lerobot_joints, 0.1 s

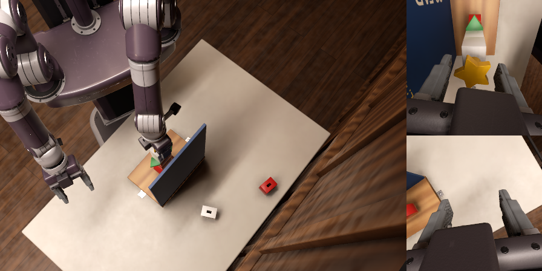R joints 17 -17 71 111 145 14 -160, 368 -248 269, 48 0 -88, 0 -100 0, 71. L joints -29 10 38 100 0 32 -50, 359 26 298, 0 0 -100, -98 -19 0, 65. Torso joints 811. Base. Camera 714 -28 1487, -25 15 -96, 47 88 1
{"right_j1.pos": 16.5, "right_j2.pos": -17.4, "right_j3.pos": 70.5, "right_j4.pos": 110.7, "right_j5.pos": 144.9, "right_j6.pos": 13.9, "right_j7.pos": -160.2, "right_grip.pos": 75, "left_j1.pos": -28.7, "left_j2.pos": 10.0, "left_j3.pos": 38.0, "left_j4.pos": 100.3, "left_j5.pos": -0.4, "left_j6.pos": 31.7, "left_j7.pos": -50.0, "left_grip.pos": 69, "t1.pos": 810.7, "forward.pos": 0.0, "left.pos": 0.0, "turn_left.pos": 0.0}

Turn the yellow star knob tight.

{"right_j1.pos": 16.5, "right_j2.pos": -17.4, "right_j3.pos": 70.6, "right_j4.pos": 110.7, "right_j5.pos": 145.0, "right_j6.pos": 13.9, "right_j7.pos": -160.3, "right_grip.pos": 75, "left_j1.pos": -28.7, "left_j2.pos": 10.2, "left_j3.pos": 37.7, "left_j4.pos": 100.2, "left_j5.pos": -0.3, "left_j6.pos": 32.1, "left_j7.pos": -22.7, "left_grip.pos": 69, "t1.pos": 810.7, "forward.pos": 0.1, "left.pos": -0.1, "turn_left.pos": 0.0}
